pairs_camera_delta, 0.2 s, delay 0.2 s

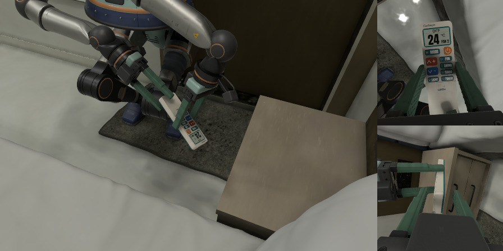R -66 -67 774, 70 71 3, -53 49 69, 46. L -11 -14 770, -35 69 63, -64 32 -70, 51. Camera 691, 2 -70 -71

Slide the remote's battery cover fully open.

R: position x=+31 y=+27 z=+4 rotation rx=+0.0 ry=+0.1 rz=+0.0 grip=-10 | L: position x=+0 y=+0 z=+0 grip=-10
